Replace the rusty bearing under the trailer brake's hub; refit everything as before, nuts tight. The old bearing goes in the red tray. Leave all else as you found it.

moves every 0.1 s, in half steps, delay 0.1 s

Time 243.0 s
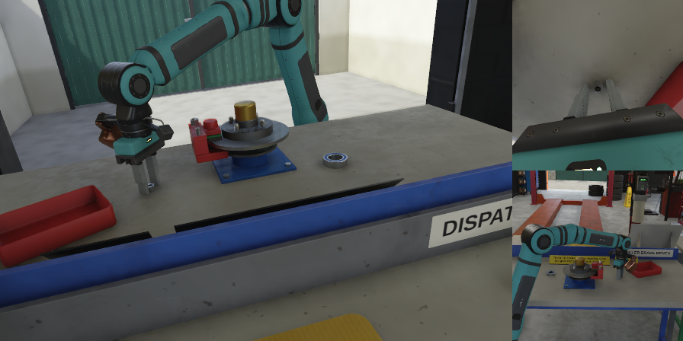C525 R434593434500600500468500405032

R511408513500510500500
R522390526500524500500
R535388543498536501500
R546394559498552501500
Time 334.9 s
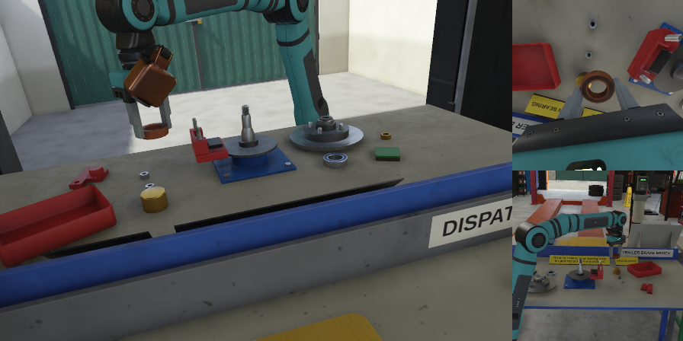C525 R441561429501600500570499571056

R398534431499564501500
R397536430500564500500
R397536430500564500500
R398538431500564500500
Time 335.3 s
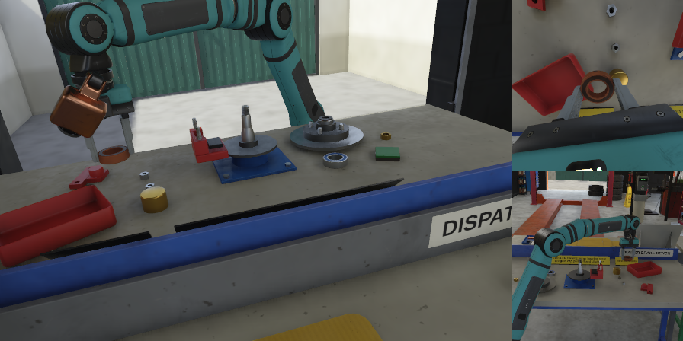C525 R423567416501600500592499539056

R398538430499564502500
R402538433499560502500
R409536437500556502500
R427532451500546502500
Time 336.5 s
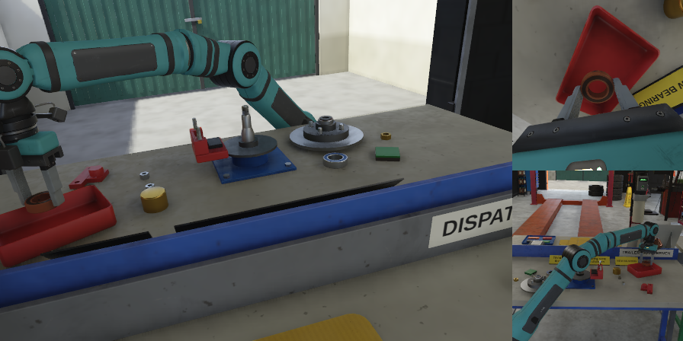C525 R397579398500600500598500483056

R503512504
R505532503
R505554503
R505562503
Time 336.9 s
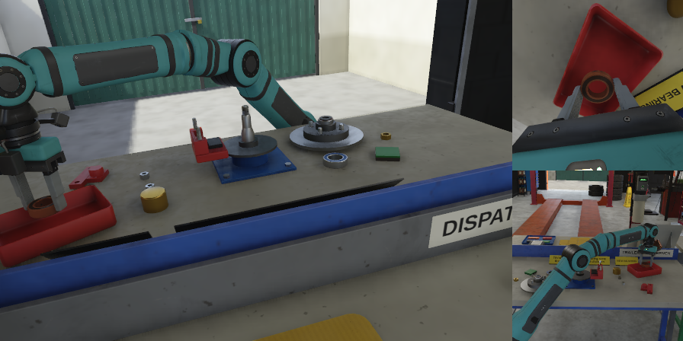C525 R397583398500600500598500483056

R503552504
R501536504
R500516502
hold
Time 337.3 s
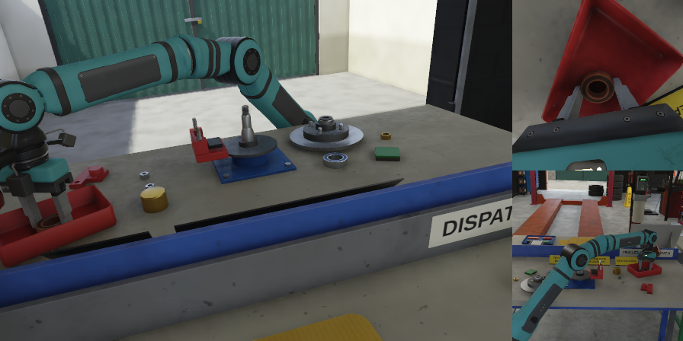C525 R397592398500600500598500483056

R500500502
hold
R500500502500500500500
hold
hold
R500502502500500500513
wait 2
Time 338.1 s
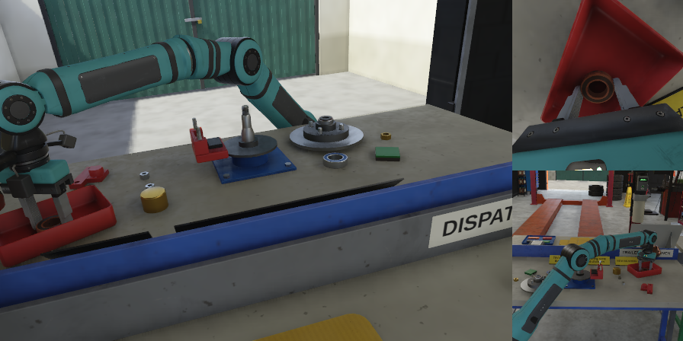C525 R397592398500600500598500483056

hold
R503490504
R503478504
R505460503
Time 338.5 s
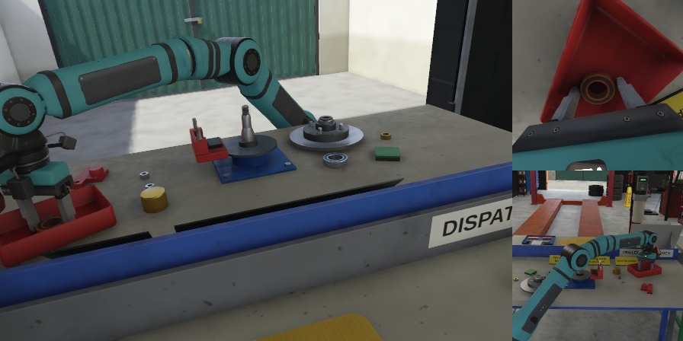C525 R397593398500600500598500483069

R518440509
R537426516
R568428529
R594438538
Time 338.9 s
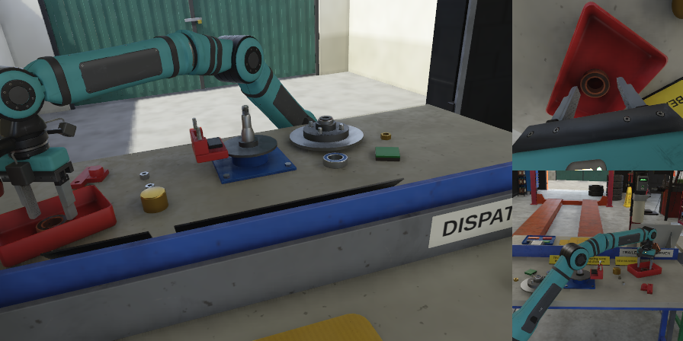C525 R400585399500600500598500483069

R614456545
R620466546
R622476548
R622480548
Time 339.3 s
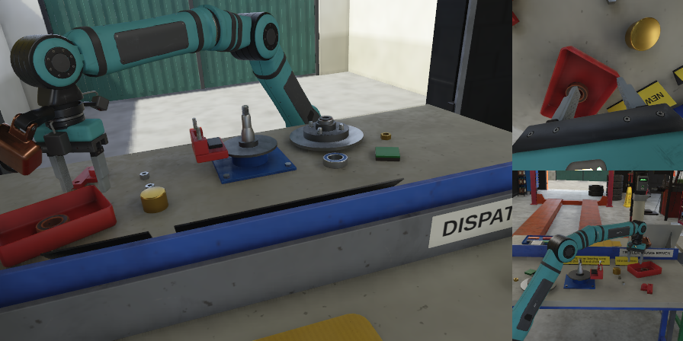C525 R417576405500600500598500483069

R624482549
R622484550
R624488549
R622490549
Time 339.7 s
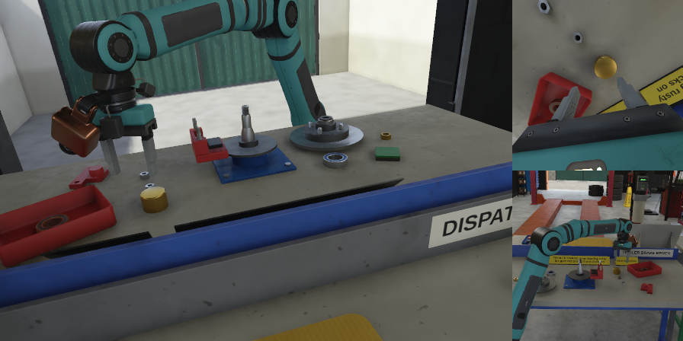C525 R439574413500600500598500483069

R624494547
R624494549
R624498547
R624498549
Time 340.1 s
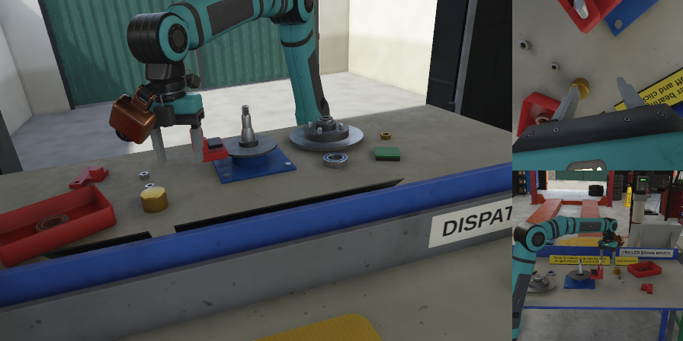C525 R460573421500600500598500483069

R622500549
R624500547
R624502547
R624504549
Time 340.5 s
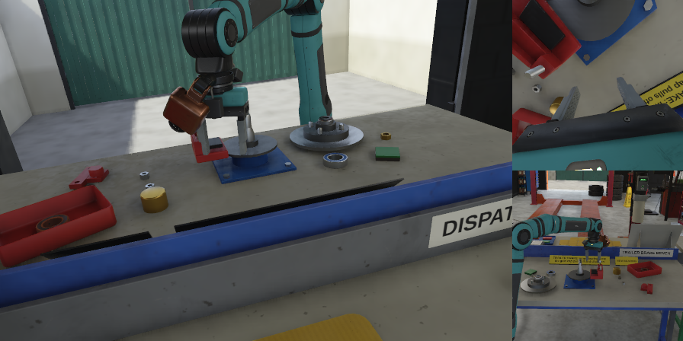C525 R481574429500600500598500483069

R622508549
R622508550
R622512548
R624512547
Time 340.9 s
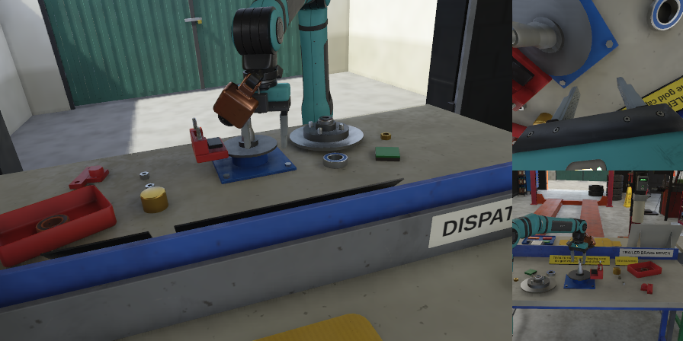C525 R503575437500600500598500483069

R622518547
R622520548
R616528547
R607532542
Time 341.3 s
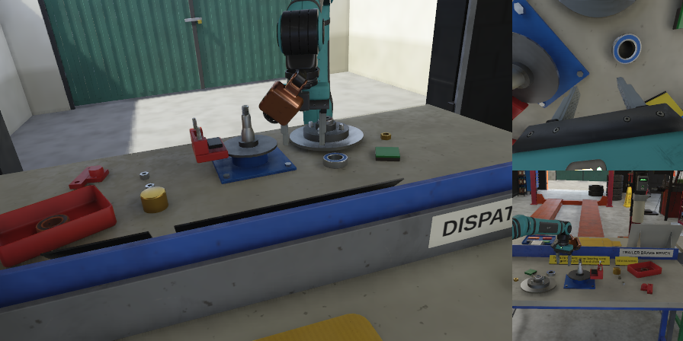C525 R524579445500600500598500483069

R581536530
R552534521
R524524512
hold
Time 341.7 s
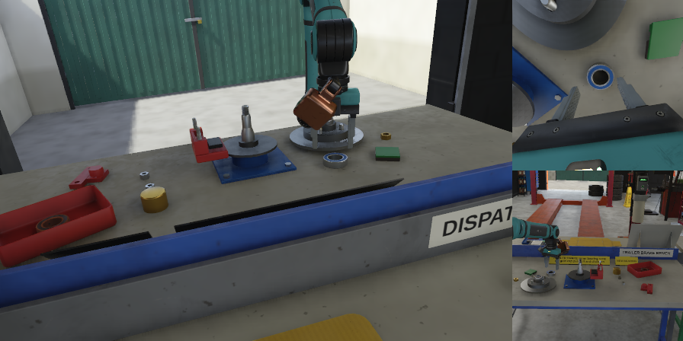C525 R539585451500600500598500483069

R502500502
hold
hold
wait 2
R500514502
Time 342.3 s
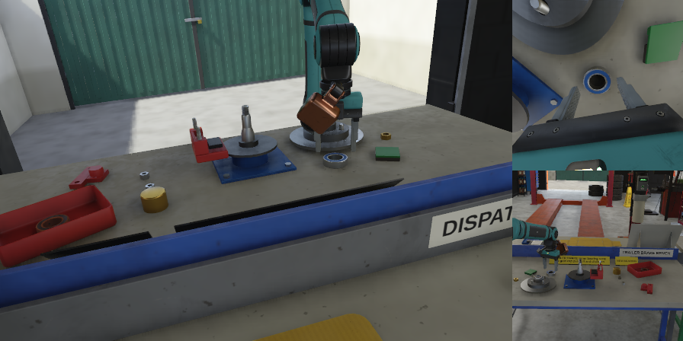C525 R541586451500600500598500483069

R500528500
R500538500
R500534500
R501522504
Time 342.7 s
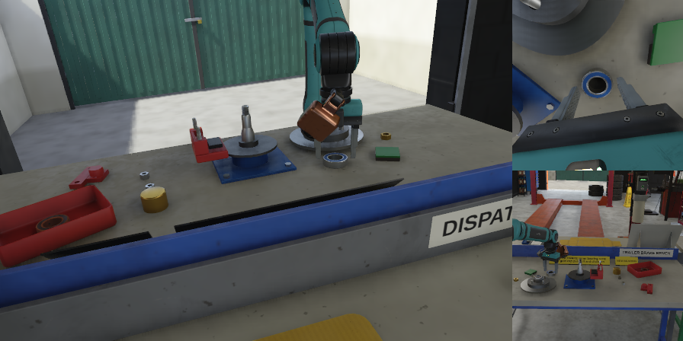C525 R540592451500600500598500483069

R501510504500500500460
R500500502498500500460
R500498502500500500460
R500498502500500500490
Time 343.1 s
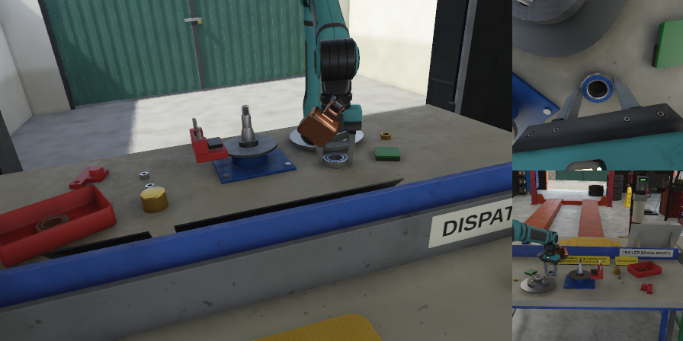C525 R540594451500600500598500483057

R500494502500500500490
R500480502498500500490
R496462503498498500500
R483432507500490500500
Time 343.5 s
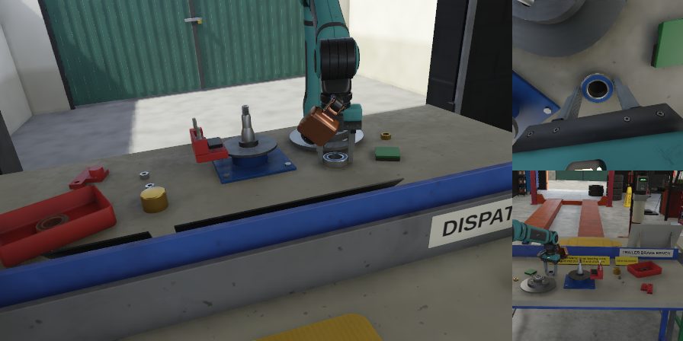C525 R540592451500600500598500483057

R463412511500480500500
R442400515500468500500
R426400517500458500500
R413404521500450500500
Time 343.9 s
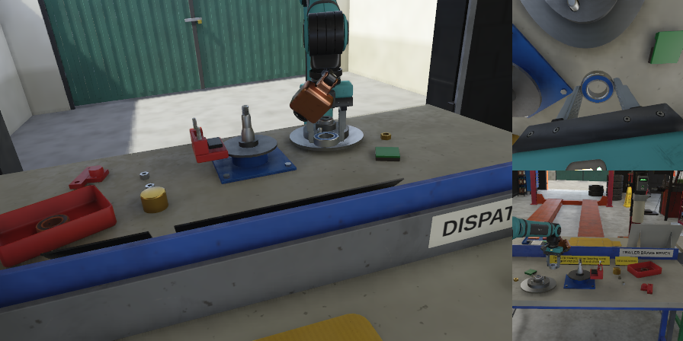C525 R534578453500600500600500496057

R408408523500446500500
R402414525500444502500
R399420525500444502500
R395426524500442502500
